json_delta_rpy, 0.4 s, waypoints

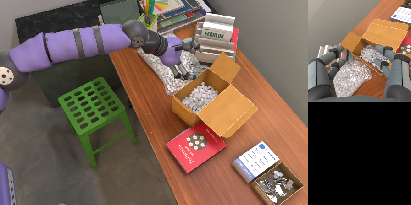R 131 -817 282, -13 -75 -65, -75 51 -43, 72, tips 18 -44 146, 18 44 147, -18 44 147, -18 -44 147. Camera -349 -472 917, 51 -21 -83, -40 -92 -1

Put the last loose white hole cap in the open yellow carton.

{"arm": {"position": {"x": 3.1, "y": 0.2, "z": 0.3}, "rotation": {"roll": 0.0, "pitch": 0.0, "yaw": -0.1}, "thumb": {"thumb_x": 0.0, "thumb_y": 0.1, "thumb_z": 0.6}, "index": {"index_x": 0.0, "index_y": -0.1, "index_z": 0.1}, "middle": {"middle_x": 0.0, "middle_y": 0.3, "middle_z": 0.0}, "ring": {"ring_x": 0.0, "ring_y": -0.8, "ring_z": -0.2}}}
